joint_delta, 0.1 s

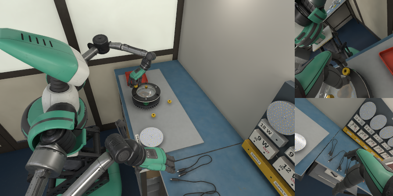R joints 111 110 -69 132 -87 79 -157, 387 -391 1017, 0 0 -100, 100 0 0, 96, tips 15 -12 123, 21 106 124, 4 106 125, -13 107 122, -28 104 102. L joints 122 46 -113 87 130 -109 -133, 458 236 908, 0 0 -100, 99 11 0, 31, tips 15 -24 124, 24 -70 125, 7 -70 126, -10 -40 66, -21 -39 60. Torso joints 167. Base. Camera 296 -664 1605, 19 72 -67, 96 -27 -1

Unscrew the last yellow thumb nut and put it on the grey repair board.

Rt500500500 L501502499502501502511491t500495500i500506500m500506500r500500500l500500500 B500500500
